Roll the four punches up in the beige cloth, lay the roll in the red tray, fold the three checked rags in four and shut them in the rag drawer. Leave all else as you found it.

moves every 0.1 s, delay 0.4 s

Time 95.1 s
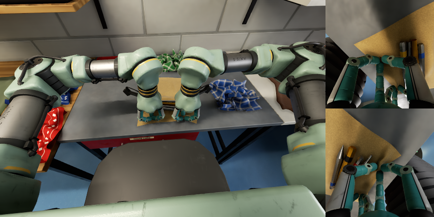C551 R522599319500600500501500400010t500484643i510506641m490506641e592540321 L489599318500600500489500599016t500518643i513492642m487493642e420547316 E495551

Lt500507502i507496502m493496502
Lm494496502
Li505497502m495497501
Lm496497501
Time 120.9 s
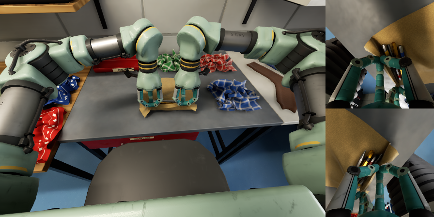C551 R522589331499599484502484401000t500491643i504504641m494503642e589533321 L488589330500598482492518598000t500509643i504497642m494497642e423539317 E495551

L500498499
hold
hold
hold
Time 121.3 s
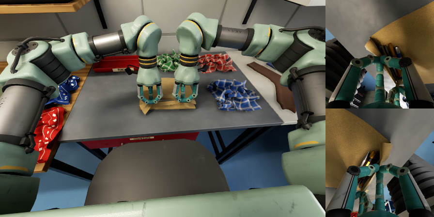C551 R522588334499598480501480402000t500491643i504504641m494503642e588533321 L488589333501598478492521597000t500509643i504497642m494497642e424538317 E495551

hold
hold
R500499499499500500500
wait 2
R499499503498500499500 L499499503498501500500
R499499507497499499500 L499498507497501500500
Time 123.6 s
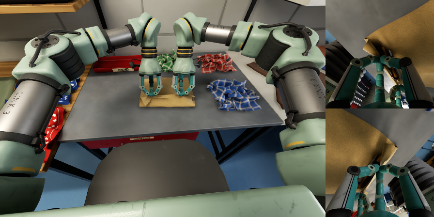C551 R521590345501592461503461408000t500491643i504504641m494503642e577532325 L488590344500592461495538592000t500509643i504497642m494498642e436535319 E495551

hold
hold
hold
hold
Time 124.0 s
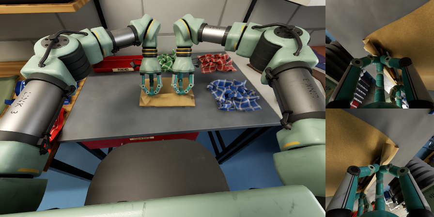C551 R521591348501591458503458409000t500491643i504504641m494503642e574533326 L488591346500591458495542591000t500509643i504497642m494498642e439535319 E495551

hold
hold
hold
hold
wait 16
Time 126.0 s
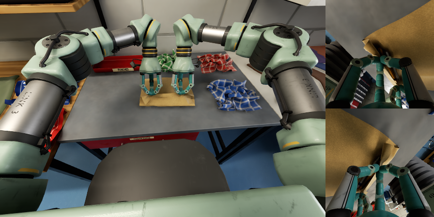C551 R521591348501591458503458409000t500491643i504504641m494503642e574533326 L488591347500591458495542591000t500509643i504497642m494498642e440535319 E495551

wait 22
R500500500 L500501500
R500502502 L500503502
R500504503 L500504503
R500504504 L499504504
R499504504 L499504504
R499504503 L499504504499501499500
R499504503 L499504504
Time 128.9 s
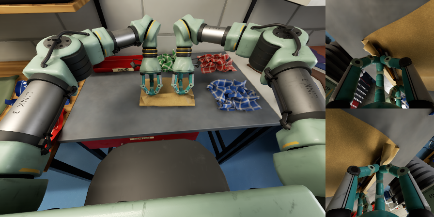C551 R521592348501591458503458409000t500491643i504504641m494503642e573533326 L488592347500591458495542591000t500509643i504497642m494498642e441536319 E495551

R500504503 L499504504
R500504504 L499504503
R500504504 L499504503
L499503502
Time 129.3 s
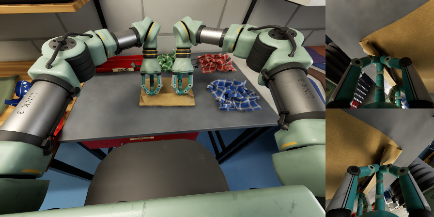C551 R521594350501591458503458410000t500491643i504504641m494503642e572534326 L488593349501590457496543590000t500509643i504497642m494498642e443537320 E495551

hold
hold
hold
hold
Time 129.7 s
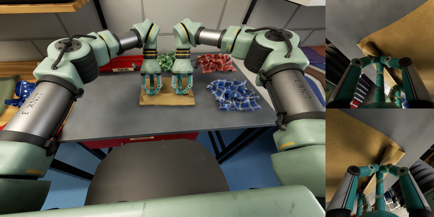C551 R521595351501591458503458410000t500491643i504504641m494503642e571535327 L488595351501590457497543590000t500509643i504497642m494497642e445538320 E495551

Rt500518489i481487484m522487482 Lt500482489i479513482m523513481
Rt500510495i490492493m513493492 L499499498501500500500t500491495i489507492m513507491
R500498499t500497501i505501502m498502501 L499499499t500504501i504498501m498498501
R500498500500499500500t500489503i514506505m489507504 Lt500510503i512494504m489493504
Rt500486504i517508506m486509505 L499498500t500514503i516491505m485490504
R499498501t500490503i512506505m489507504 L500498500t500509503i511494504m490493503
R499498502i506503502 L500498501t500505501i506496502m494496501
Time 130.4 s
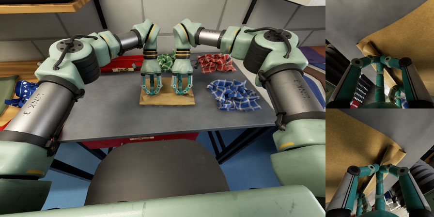C551 R521595352501591458503458409000t500490643i504504641m494503642e571535327 L488595351501591457496543590000t500509643i504497642m494497642e445538320 E495551

R499498504t500499500i502501500m498501500 L500498503i503498501
R500498506 L499499506
R500498509t500499500m499500500 L499499508t500501500m499499500
R500498510m499500500 L499499509t500501500i501500500
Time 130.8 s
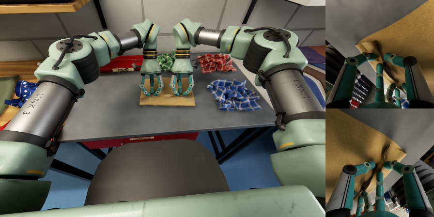C551 R521595352501591458504458410028t500478647i519511647m481511647e570535327 L488595352501591458497542591026t500522646i518490646m482489646e445538320 E495551

R499498510t500499500i501501500 L499498509t500502500m499499500
R499498508 L499497507t500501500
R499498506t500497500i503502500m497502500 L499497505t500503500i503498499m497499500
R499497503502500500500 L499496502502500500500
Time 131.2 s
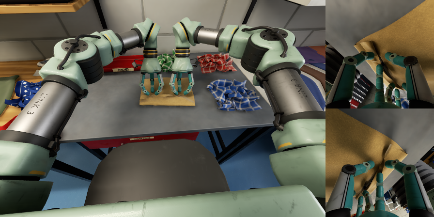C551 R521595355501591457504457410030t500477647i520511647m480512647e567534327 L488595354501591458496542591030t500523646i520488647m480488646e450538320 E495551

R499495500503500500500t500497500m497502500 L499495499503500500500t500504500i504498500m496498500
R500493498506500500500t500497500i503502500m497502500 L499493497506500500500t500503500i503498500
R500490497508500500500t500497500m497502500 L499490496508500500500t500504500i504498500m496498500
R500487496511500500500t500496500i504502500m496502500 L499487495511500500500t500504500i503498500
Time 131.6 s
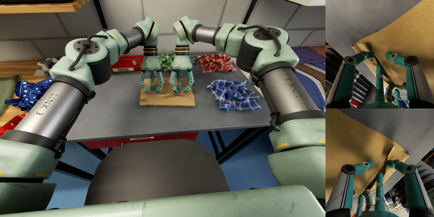C552 R521595358501590457504457410034t500475647i522513647m478512647e564534327 L488595357501591458497542591034t500525647i522488646m478487646e455538319 E495551

R500484495513500501500 L499485494513500500500t500504500i504498500m496498500
R499482494515500501500t500496500i504502500m496502500 L500484493515500500500t500504500i503498500m497498500
R500483494515500501500 L500483493515500500500
R499487495511500500500 L500486494512500500500t500501500
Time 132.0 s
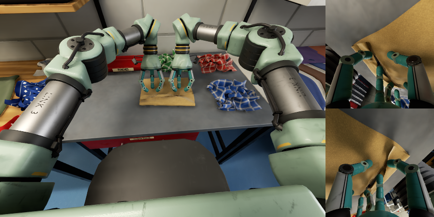C552 R521593358501593464504464407042t500471647i525514647m475515647e569532326 L488593358500593464496536593043t500530647i526485646m474485646e448535319 E495551

hold
hold
hold
hold
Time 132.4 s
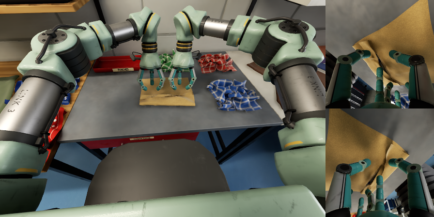C551 R521588357500598479504479402050t500467647i529516647m471517647e576529324 L488588356500598479497521598051t500534647i529483646m471483646e437531318 E495551

R500499498
R500500502501500500500t500501500i499500500m501499500 L499500503t500498500i497501500m503502500
R500503511503501500500 L499503512503501500500t500494498i493504498m507504498
R500505519505501500500t500504499i496498499m504498499 L499505520504501500500t500497499i497502499m503502499
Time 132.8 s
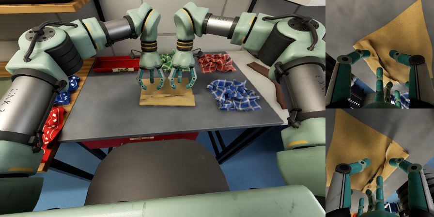C551 R521587357501598482504482402051t500467647i529517647m471517647e577528324 L488587356500599483496517599051t500534647i529483646m471483646e436531318 E495551

R501507524506501500500t500501500i498499500m502499500 L499507524506501500500t500492498i491506497m509505497
R501507525507501500500t500503499i497498499m503499499 L500507525506500499500t500501501i500500501m500500501
R501507526507501500500t500506498i494496498m507496498 L499507526506500499500t500496499i495503499m505503499
R500507526507501500500t500502499i498499499m503498499 L499507526506500500500t500502501i502499501m498499501
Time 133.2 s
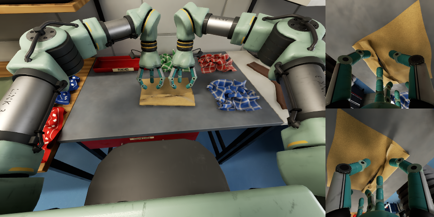C551 R521588359501599484504484401050t500467647i529517647m471516647e576529325 L488588359500599485497515599043t500530646i525485645m475486645e438531319 E495551

R500507526507501500500t500506499i492496498m508495498 L499507526507501500500t500501501i503498501m497498501
R500507525506501500500t500500501i500500501m500500501 L499507525507501500500t500501501i501499501m499500501
R501507525507501500500t500505499i493496498m507496498 L499506525507501500500t500497499i495503499m505503499
R500505521t500497501i503502502m496502502 L499505520t500499500i499501500m501501500
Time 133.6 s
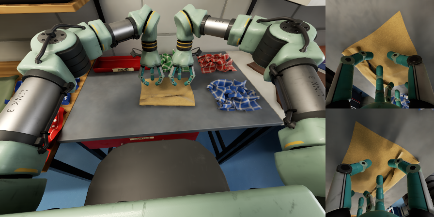C552 R522590368500600491503491400039t500473645i524514645m476514645e573530325 L488590367501600490497510599035t500527645i521488645m479488645e442533319 E495551

R500503513504500500500 L499503512i502499501m498499501
Rm495503502 L499501505502500500500
Lm497498501
hold
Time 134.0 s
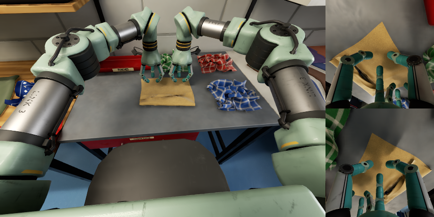C552 R522593377500600498502498400030t500476645i520511645m481511645e570532326 L488593377500600497498503600034t500527646i521488645m479488645e448535319 E495551

Ri501500500
hold
R499500498 L499500497
R499502498 L500502497
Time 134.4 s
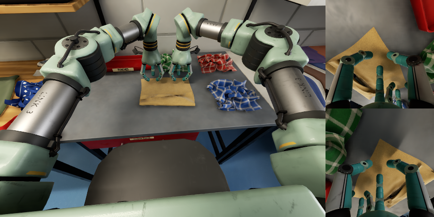C552 R522594379500600500502500400039t500472646i523514647m476513647e569533326 L488594379500600499499501600039t500528646i524486646m476486646e450536319 E495551

R499504498 L500504497
R500505498 L500505497
R500505498 L499506497
R500505498 L499506497
R499505498 L499506497501500500500
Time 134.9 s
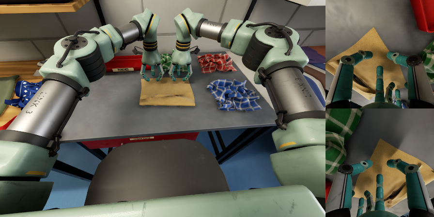C552 R522594379500600500502500400039t500472646i524514647m476514647e569533327 L488594379500600500498500600039t500528646i524486646m476486647e449536319 E495551

R499505498 L499505497
L499503497
hold
hold
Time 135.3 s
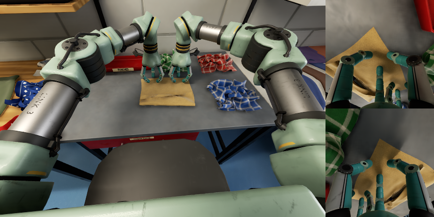C552 R522597379500600500502500400039t500472646i524514647m476514647e569535327 L488597379500600499498501600039t500528646i524486646m476486647e449538320 E495551

hold
hold
hold
L499499497
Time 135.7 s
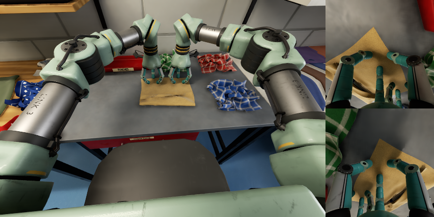C552 R522598379500600500502500400039t500472646i524514647m476514647e570535327 L488598379500600500499500600039t500528646i524486646m476486647e448538320 E495551

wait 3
Li501499500
R500501499 L499501498
R500503499 L499503498
R500504499 L499505498
R500505499 L499506498
L499505498i501499501
Rm499501500
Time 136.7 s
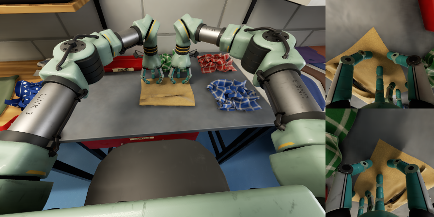C552 R522598379500600500502500400039t500472646i524514647m476514647e569536327 L488598378500600500499500600039t500528646i524486646m476486646e447538320 E495551

Lt500501501i501498502m500498501
Rt500502500i498499500m501500500 Lt500498501i498499502m502500501
Rt500507498i490495497m510495497 Lt500492498i490505497m511505497
Rt500516494i480489491m520488491 L500504499t500482493i479511490m522512490
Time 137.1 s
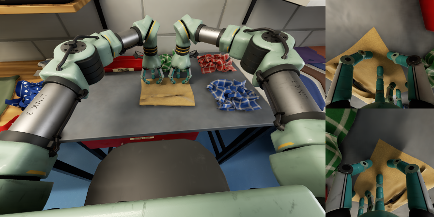C551 R516603382500600500501500400040t500472646i524514646m476514646e563541329 L482603381500600501499499600039t500528646i524487646m476487646e441544323 E495551

R500504499t500521490i474485484m528484484 Lt500481492i477513488m525513487
Rt500517493i480488488m522488488 L499502499t500489496i487508494m515508493
Rt500489507i513508508m487508508 L499500498t500498501i498501501m503501500
Rt500484508 L499498497t500502503i501498503m500499503
Rt500482508i514509508 Lt500501502i500499502m501500502
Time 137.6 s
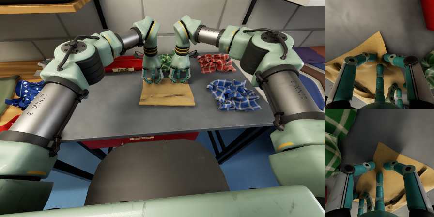C551 R516605382500600500501500400003t500487640i507504639m493504639e563542329 L482605381500600500499500600003t500512641i507496639m492496640e442544323 E495551

Rt500485505m492505503 Lt500499501i498500500m502501500
Rt500488504i506503503m494504503 Lt500498500i497502499m503502499
Rt500489503i506503502m494504502 Lt500497500m504502499
Ri506504502m494504502 Lt500498500m503502499
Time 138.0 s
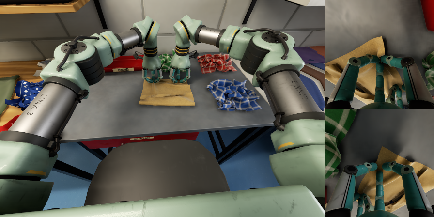C551 R521599379500600501502501400021t500481645i516509645m484509645e570536327 L488599378500600500499500600004t500512643i508495642m492495642e447539320 E495551

Rt500490502i507504502m494504502 Lt500500501i499500501m501500500
Rt500491502i506504502m494504502 Lt500501501i500499501m499500500
Ri506505502 Lt500502502i502499502m498499502
Rt500496501 Lt500503502i503498502m498499502
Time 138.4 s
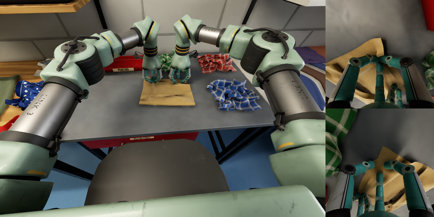C551 R521598380500600501502501400028t500477646i518510646m481510646e569536327 L488599379500600500499500600002t500510643i508496642m493496643e447539320 E495551

Rt500498501m495503502 Lm498498502
Rt500499501i505503502
Rt500500501 Lt500503502i503498502m497498502
Rt500502501i502500502m499500502 Lt500504502
Rt500505500i498498501m502498501
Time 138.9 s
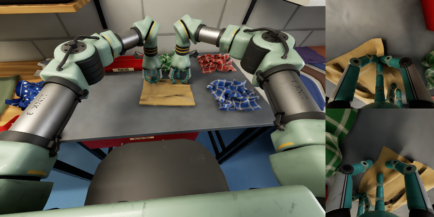C551 R521598380500600501502501400034t500473647i520512646m480513646e569536327 L488599379500600500499500600005t500511644i509495644m491495644e447539320 E495551

R500504498t500507499i497497500m503497500 L500503499t500504502i503498502m496498502
Rt500505498i497498499m503497499 Li503498502
Rt500511495i487492494m513492494 Lt500504502i504498502m496498502
R500503499t500517492i480488488m521488488 Lm496497502
Rt500518491i478487486m522487486 Lt500505502i505498502m495497502
R500500499t500510495i488493492m513493492 L499503498t500505503i505497503m495497503
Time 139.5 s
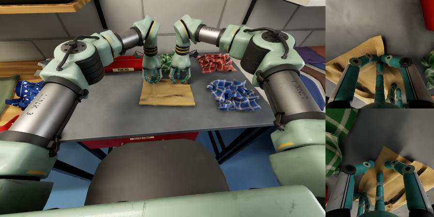C551 R516603382500600500501500400025t500479646i517510646m483510646e564541329 L482604381500600501499499600007t500512645i510494645m490494645e442544323 E495551

R500501499t500504499i494497498m506497497 Lt500506503i506497503m494497503
Rt500501501i498499500m502499500 L499502498
R500502499t500499502i500501502m500500502 Lt500505502m495497502
Rt500498502i502501502m498501502 Lt500505502i505498502m495497502
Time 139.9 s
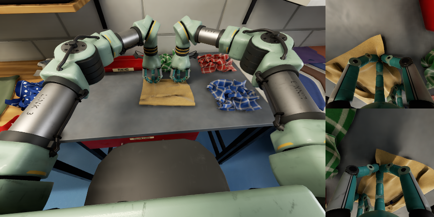C551 R522599379500600500502500400000t500489642i506503640m494503640e569536327 L488598379500600500499500600010t500513645i511493645m489493645e448539320 E495551

R500503499 L499504499t500499501i500500501m500500501
Ri502501502 Lt500492496i490506495m510506495
Rt500497502i502502502m498502502 L499503499t500481490i477513485m523513485
Rt500496502i503502502m497502502 Lt500475484i470517475m530518475
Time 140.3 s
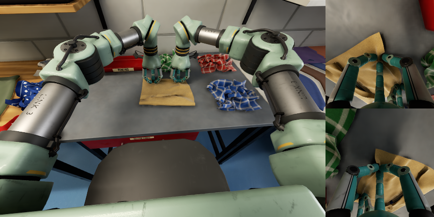C551 R522599380500600501502501400002t500489643i507504642m493504643e569536327 L488598379500600501499499600015t500516647i513492646m486492647e447539320 E495551

Rt500495503i504502503m496502503 L500501498t500481488i477514481m524514481
R500503499 L500502498t500483490i478513483m522513483
Ri505503503m496503503 Li480512484m521512484
R500503499 Lt500484491i480512485m520512485
R500503499 L499503498t500485491i481512485
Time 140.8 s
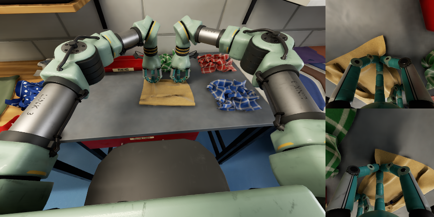C551 R522599380500600500502500400003t500489643i508505643m492504643e569536327 L488599379500600500499500600000t500508644i507496643m493496643e448539320 E495551

Rm496502502 Li481511486m519512486
Rt500497502i502501502m497501502 Lt500483490i479513483m522513483
Rt500502500i497498499m503498499 Lt500479486i475515478m526515478
R500503499t500507497i490494494m510494494 Li474516477m526516477
Rt500511495i486492491m514492491
R500502498t500511494i486492490m514492490 Lt500479486m526516477
Rt500519488i477487481m523487481
R500503498t500521486i475485478m525485478
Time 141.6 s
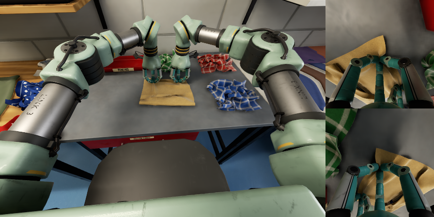C551 R521599380500600501502501400003t500489644i508504644m493504644e569536327 L488599379500600501499499600000t500508644i506496643m493496643e447539320 E495551

hold
hold
hold
R500503498
hold
L499504498
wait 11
